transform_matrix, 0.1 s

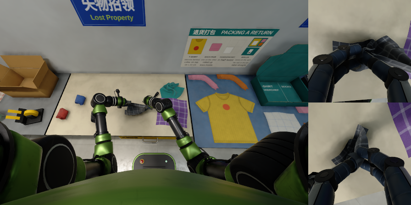R 496 47 957, 28 19 -94, -49 -82 -30, 0, tips 0 -3 146, 12 4 147, -12 6 147. L 508 200 957, 35 -21 -91, 3 -97 23, 0, tips 0 7 145, 12 -6 147, -12 -5 146. Base. Head 0 62. Camera 97 1 1754, 47 0 -88, 0 -100 0
right matrix: 0.829 -0.487 0.276 0.496 -0.544 -0.818 0.187 0.047 0.135 -0.304 -0.943 0.957; gripper: 0.000; thumb: 0.000 -0.003 0.146; index: 0.012 0.004 0.147; middle: -0.012 0.006 0.147
left matrix: 0.935 0.029 0.353 0.508 0.107 -0.973 -0.205 0.200 0.337 0.230 -0.913 0.957; gripper: 0.000; thumb: 0.000 0.007 0.145; index: 0.012 -0.006 0.147; middle: -0.012 -0.005 0.146
base: 0.000 0.000 0.000
head: 0.000 1.084

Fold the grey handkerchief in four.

right matrix: 0.852 -0.449 0.270 0.479 -0.506 -0.840 0.198 0.049 0.138 -0.305 -0.942 0.938; thumb: 0.000 0.019 0.132; index: 0.012 -0.015 0.137; middle: -0.012 -0.012 0.138
left matrix: 0.936 0.029 0.352 0.491 0.107 -0.973 -0.204 0.202 0.336 0.229 -0.913 0.938; thumb: 0.000 -0.007 0.138; index: 0.012 0.006 0.141; middle: -0.012 0.004 0.143
head: 0.003 1.083
